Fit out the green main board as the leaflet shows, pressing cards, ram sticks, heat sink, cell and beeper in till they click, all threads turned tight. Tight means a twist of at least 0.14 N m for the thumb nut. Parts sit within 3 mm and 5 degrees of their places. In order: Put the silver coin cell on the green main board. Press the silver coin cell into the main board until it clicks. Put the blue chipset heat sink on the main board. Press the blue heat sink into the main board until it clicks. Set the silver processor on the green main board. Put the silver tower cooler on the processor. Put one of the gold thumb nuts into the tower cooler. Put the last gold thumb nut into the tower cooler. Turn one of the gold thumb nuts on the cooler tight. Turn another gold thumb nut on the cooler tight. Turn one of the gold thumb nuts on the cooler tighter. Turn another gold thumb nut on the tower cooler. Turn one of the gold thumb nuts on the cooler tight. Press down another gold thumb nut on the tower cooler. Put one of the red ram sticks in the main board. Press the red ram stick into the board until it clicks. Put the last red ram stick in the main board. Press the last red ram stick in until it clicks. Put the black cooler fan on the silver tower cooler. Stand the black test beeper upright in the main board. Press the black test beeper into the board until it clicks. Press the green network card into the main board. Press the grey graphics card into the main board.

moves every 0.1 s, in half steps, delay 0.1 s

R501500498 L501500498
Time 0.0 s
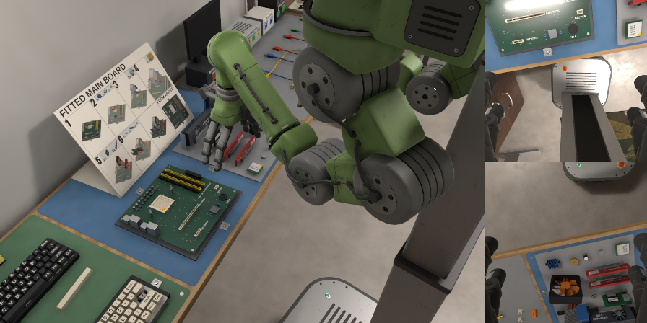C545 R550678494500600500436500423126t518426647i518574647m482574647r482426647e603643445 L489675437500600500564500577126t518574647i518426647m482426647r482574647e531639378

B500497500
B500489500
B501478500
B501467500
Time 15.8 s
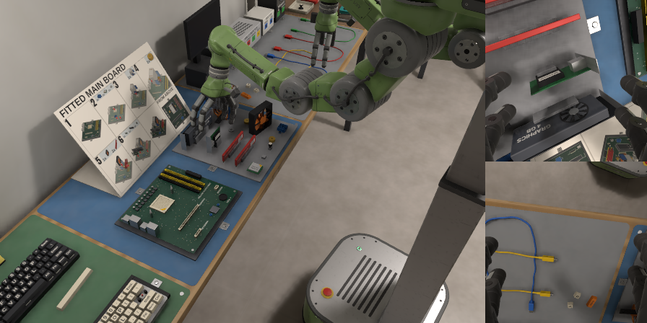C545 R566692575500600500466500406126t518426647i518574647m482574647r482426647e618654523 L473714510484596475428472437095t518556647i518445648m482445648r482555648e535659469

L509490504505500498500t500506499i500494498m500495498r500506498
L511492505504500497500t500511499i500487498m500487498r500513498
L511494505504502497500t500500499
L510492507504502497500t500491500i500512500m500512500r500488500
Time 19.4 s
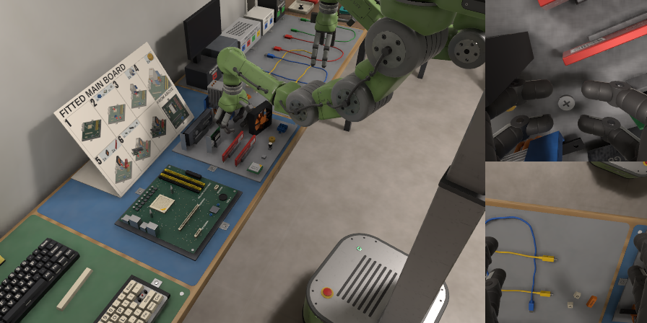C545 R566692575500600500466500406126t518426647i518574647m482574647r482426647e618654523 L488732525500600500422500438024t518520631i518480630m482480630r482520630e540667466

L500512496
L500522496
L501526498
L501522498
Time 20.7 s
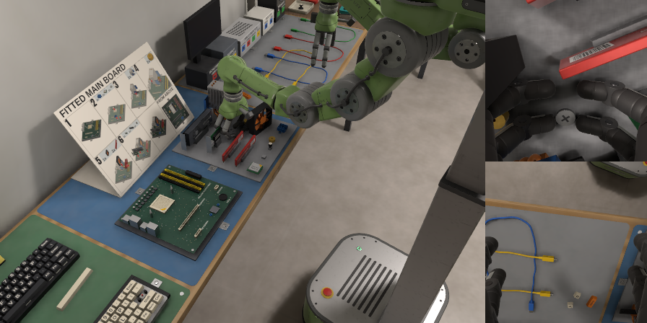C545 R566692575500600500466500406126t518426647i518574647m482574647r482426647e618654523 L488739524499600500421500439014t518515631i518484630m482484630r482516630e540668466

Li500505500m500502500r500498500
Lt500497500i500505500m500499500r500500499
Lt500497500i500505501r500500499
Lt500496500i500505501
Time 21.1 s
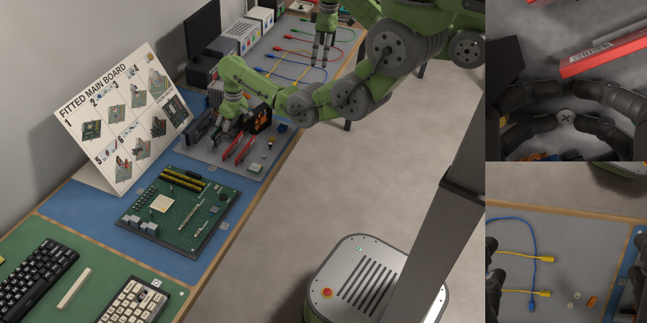C545 R566692575500600500466500406126t518426647i518574647m482574647r482426647e618654523 L488739524499600501421500439004t518511631i518491631m482485631r482515630e540668466

Lt500496500i500505500
Lt500496500
Lt500496500
Lt500501499m500501500
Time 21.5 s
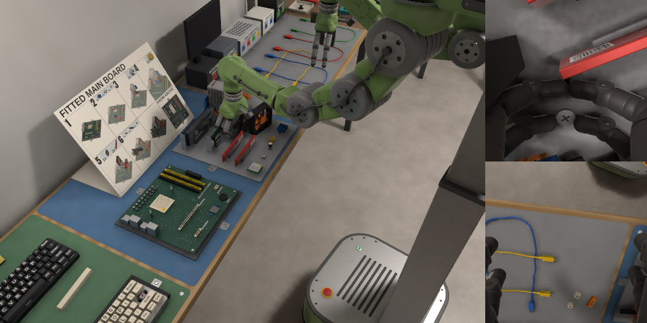C545 R566692575500600500466500406126t518426647i518574647m482574647r482426647e618654523 L488739524499600500421500439000t518507631i518494631m482484631r482515630e540668466

Lt500499498i500505497m500505498r500496498
Lt500498499i500502499m500502500r500498500
Lt500500499m500501500r500499500
Lt500498499i500504498m500504499r500496499
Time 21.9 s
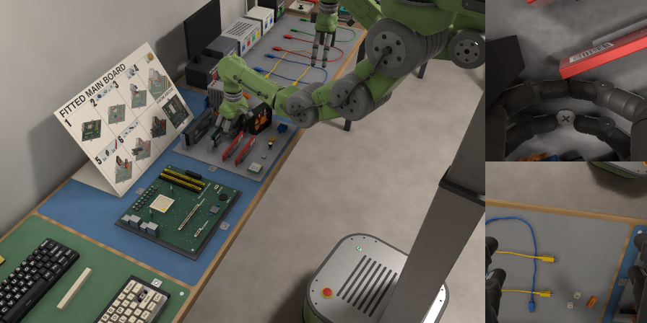C545 R566692575500600500466500406126t518426647i518574647m482574647r482426647e618654523 L488739524499600501421500439000t518508630i518495631m482485631r482515631e540668466

Lt500497497i500508495m500507496r500493496
Lt500495497i500509495m500508496r500492496
Li500508495
Lt500497498i500505497m500506497r500494497
Lt500500499i500501499m500503499r500497499
hold
hold
hold
Lt500499500
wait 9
Lt500498499i500503498
Li500503498
Li500503499
hold
hold
hold
Li500502498
hold
hold
Li500502499
hold
hold
hold
hold
hold
hold
L501496498
L501490498
L501478498
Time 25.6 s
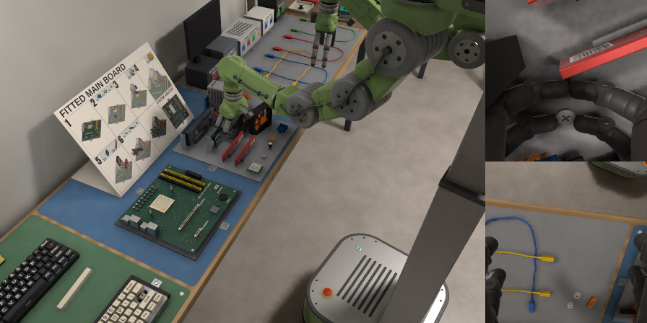C545 R566692575500600500466500406126t518426647i518574647m482574647r482426647e618654523 L488738524499600500421500439000t518508630i518495630m482485631r482515631e540668466

L501468498
L501470498
L503478499
L504488497
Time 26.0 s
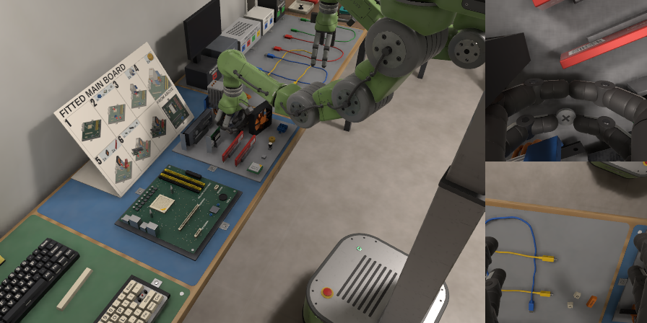C545 R566692575500600500466500406126t518426647i518574647m482574647r482426647e618654523 L488733524499600501421500439000t518508630i518495630m482485631r482515631e540668466

L501494498
hold
hold
L498486495
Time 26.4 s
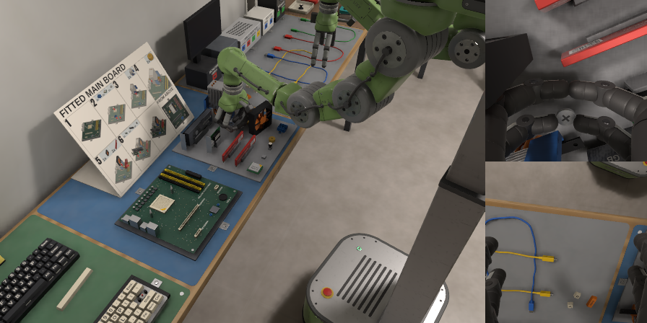C545 R566692575500600500466500406126t518426647i518574647m482574647r482426647e618654523 L488732524499600500421500439000t518508630i518495630m482485631r482515631e540668466

L496470489
L493452477
L492444461
L494448439
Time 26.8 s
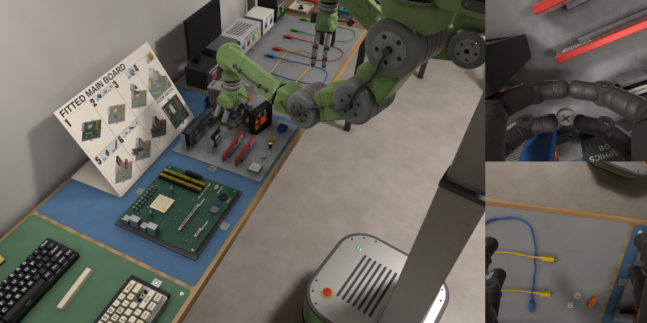C545 R566692575500600500466500406126t518426647i518574647m482574647r482426647e618654523 L487723520499600501421500439000t518508630i518495630m482485631r482515631e540668463

L494460420
L495476404
L495490394
L496502387500500500500
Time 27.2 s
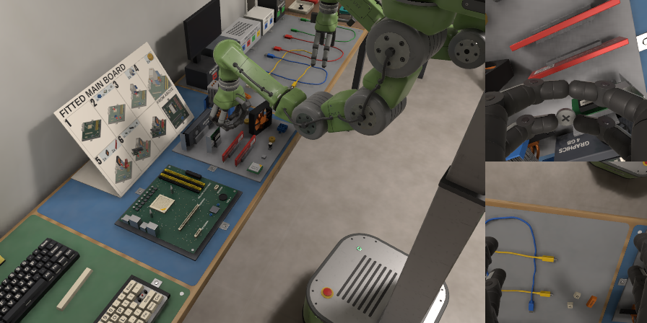C545 R566692575500600500466500406126t518426647i518574647m482574647r482426647e618654523 L486717501499600501421500439000t518508630i518495630m482485631r482515631e544671452

L497508386
L496512387
L498514388497500501500
L497518390
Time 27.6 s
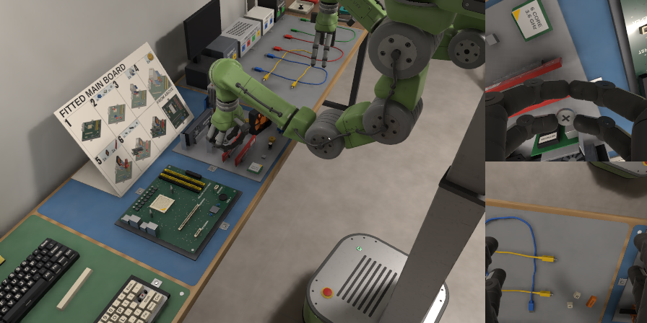C545 R566692575500600500466500406126t518426647i518574647m482574647r482426647e617654523 L485719480499600502421500439000t518508630i518495630m482485631r482515631e551675440

L497522390
L498528393499500502500
L499532400
L499536418
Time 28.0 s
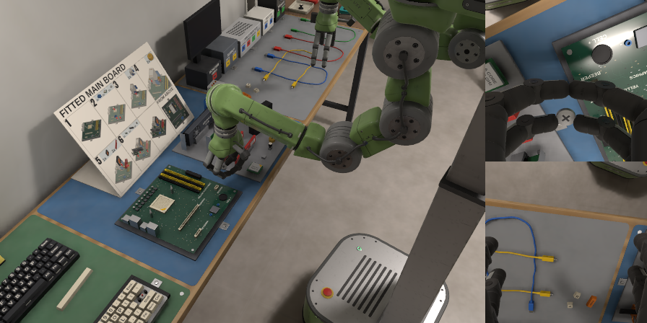C545 R566692575500600500466500406126t518426647i518574647m482574647r482426647e617654523 L484725455498600503421500439000t518508630i518495630m482485631r482515631e558677432

L498538439
L499530464
L501518485
L503508495
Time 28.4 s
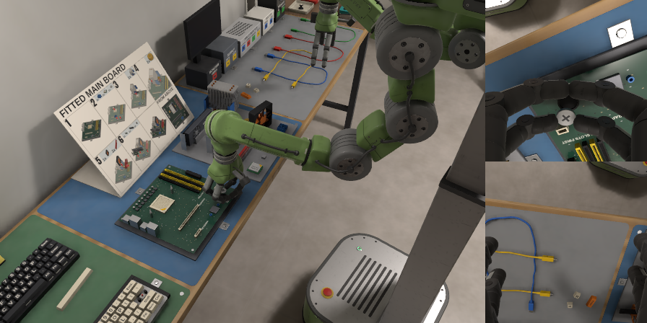C545 R566692575500600500466500406126t518426647i518574647m482574647r482426647e617654523 L483732446498600502421500439000t518508630i518495630m482485631r482515631e560679430

hold
hold
hold
L500506500
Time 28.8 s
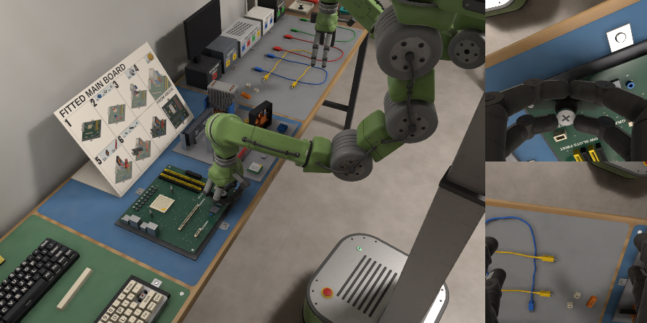C545 R566692575500600500466500406126t518426647i518574647m482574647r482426647e617654523 L483732446498600502421499439000t518508630i518495630m482485631r482515631e560679430

L500512500
L502514501497498501500
L502512501t500499500i500502499
L503508499500500500500t500502500i500498500m500501499r500499499
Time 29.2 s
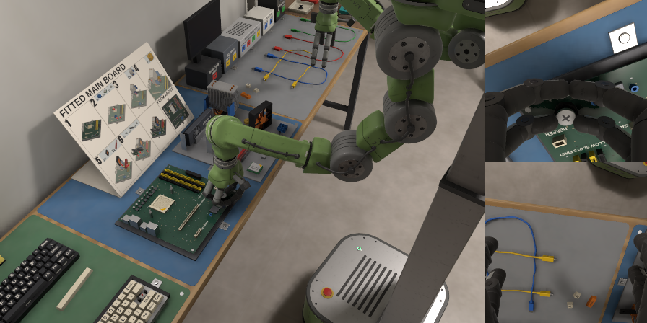C545 R566692575500600500466500406126t518426647i518574647m482574647r482426647e617654523 L483735446497600500421498438000t518509630i518495630m482485631r482515631e560680430

Lt500507500i500490500m500498499r500502499
L501498498t500510501i500486501m500496500r500504500
hold
Lt500505500i500493500
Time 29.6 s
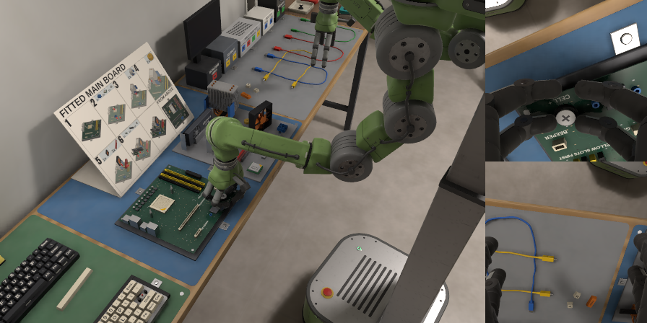C545 R566692575500600500466500406126t518426647i518574647m482574647r482426647e617654523 L483735446498600501421499438019t518518631i518483631m482482630r482518630e560680430

Li500497500
hold
L503498499
L503490499499500497500
L502482501
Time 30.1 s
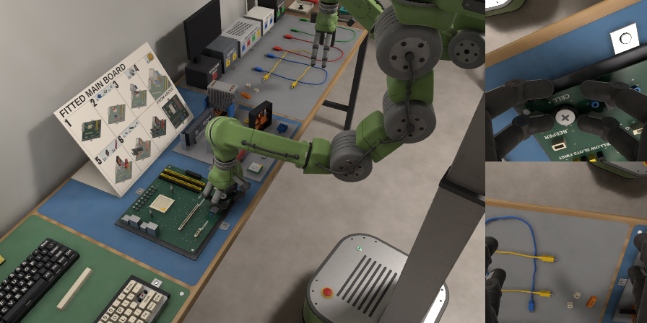C545 R566692575500600500466500406126t518426647i518574647m482574647r482426647e617654523 L483735446498600501421499438022t518519630i518481631m482481631r482519631e560680430

L500484500499500497500
hold
hold
Lt500496500i500503500m500503500r500497500
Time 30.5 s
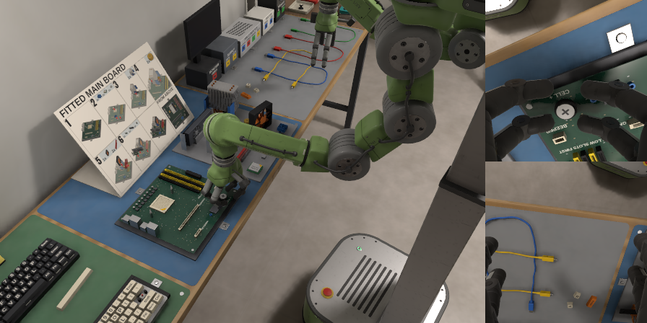C545 R566692575500600500466500406126t518426647i518574647m482574647r482426647e617654523 L483733446500600500421500438022t518519630i518481631m482481631r482519631e559679431

Lt500494500i500505500m500505500r500495500
Li500505500r500495500
Lt500496500i500505500m500505500r500495500
Li500505500m500505500r500495500
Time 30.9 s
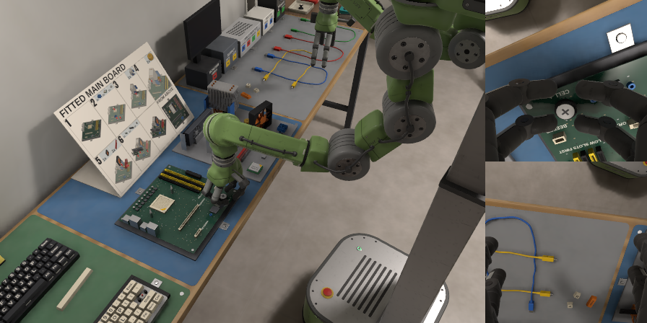C545 R566692575500600500466500406126t518426647i518574647m482574647r482426647e617654523 L483733446500600500421500438012t518514630i518486631m482486631r482515631e559679431

Lt500498500i500505500m500505500r500495500
Lt500497500i500505500m500505500r500495500
Lt500496500i500505500m500505500r500495500
Lt500496500i500505500m500505500r500495500
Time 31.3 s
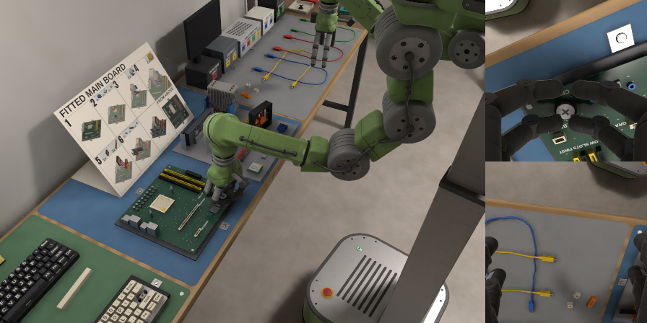C545 R566692575500600500466500406126t518426647i518574647m482574647r482426647e617654523 L483733446500600500421500438002t518510631i518492631m482492631r482508631e559679431

Lt500496500i500504500m500504500r500496500
Lt500496500
Lt500500499i500502499m500502499r500498499
Lt500498498i500505497m500505497r500495497
hold
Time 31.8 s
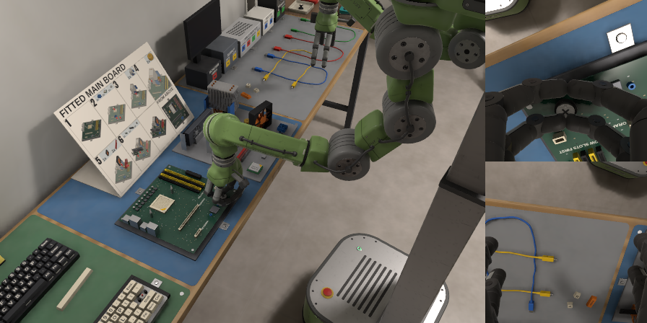C545 R566692575500600500466500406126t518426647i518574647m482574647r482426647e617654523 L483733446500600500421500438000t518508630i518495631m482494631r482506631e559679431

Lm500505497r500495497
L502500501t500498499
L503506499
L503514499
L505524498
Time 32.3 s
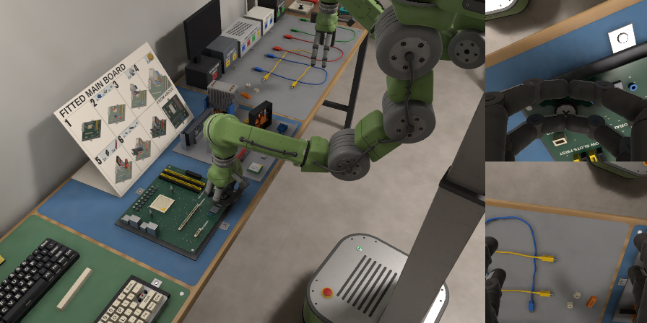C545 R566692575500600500466500406126t518426647i518574647m482574647r482426647e617654523 L483734446500600500421500438000t518508630i518495631m482494631r482506631e559679431

L505530498m500504498r500496498
L510536498
L512546497
L512548497m500503501r500496501
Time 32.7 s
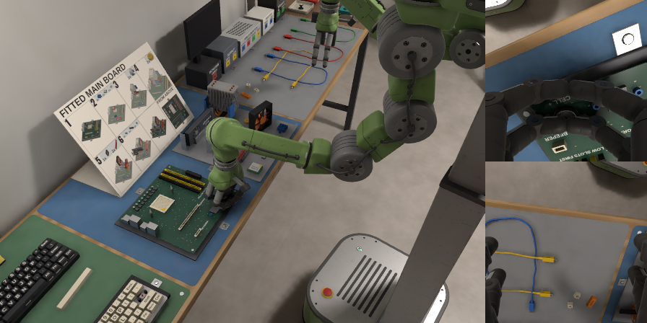C545 R567692575500600500466500406126t518426647i518574647m482574647r482426647e617654523 L483736446497600501421498438000t518508630i518495631m482494627r482507627e560680430

L511548496i500503498
Lt500499499
hold
hold
L511538496
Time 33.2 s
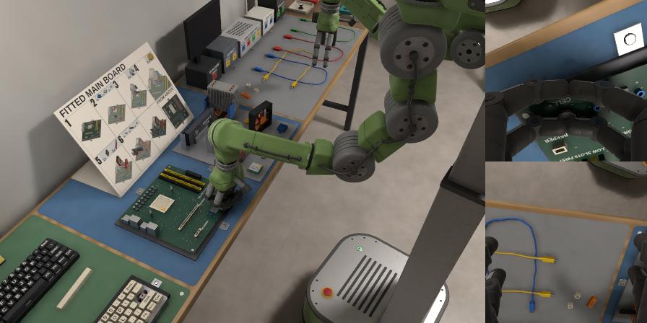C545 R567692575500600500466500406126t518426647i518574647m482574647r482426647e617654523 L483737446496600502421498438000t518508630i518495630m482494625r482507626e560681430

L510528498
L507510499
L506490501
L511472510498500495500t500500499i500500499m500500502r500498502
